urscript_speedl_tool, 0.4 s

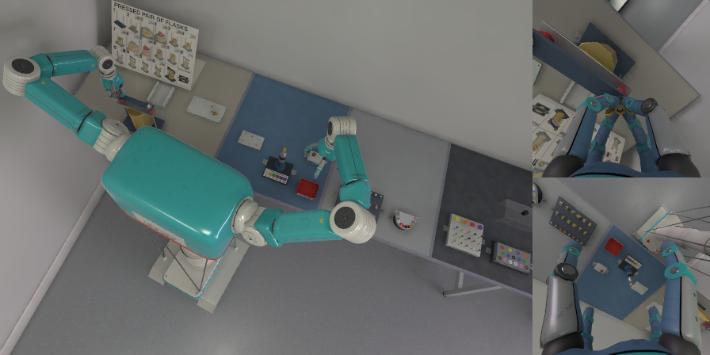R 309 1138 549, 0 100 0, -88 0 47, 126, tips 0 -73 123, 72 0 123, 0 72 123, -72 0 123. L -492 1359 923, 0 100 -1, -44 -1 -90, 10, tips 0 11 124, 12 0 123, 0 -13 123, -11 0 122. Base. Camera 2419, 9 92 38, 100 -10 0

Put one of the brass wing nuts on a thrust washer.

speedl(in_tool([0.000, 0.000, 0.000, 0.00, 0.00, 0.00]), a=5) # right
rq_move(0) # right
set_thumb([0.000, 0.000, 0.000]) # right
set_index([0.000, 0.000, 0.000]) # right
set_middle([0.000, 0.000, 0.000]) # right
set_ring([0.000, 0.000, 0.000]) # right
speedl(in_tool([0.004, 0.000, -0.006, 0.00, 0.00, 0.00]), a=5) # left
rq_move(228) # left
set_thumb([-0.003, 0.031, 0.014]) # left
set_index([0.050, 0.010, 0.027]) # left
set_middle([-0.012, -0.057, 0.033]) # left
set_ring([-0.029, 0.010, 0.012]) # left
set_base([0.000, 0.000, 0.000])
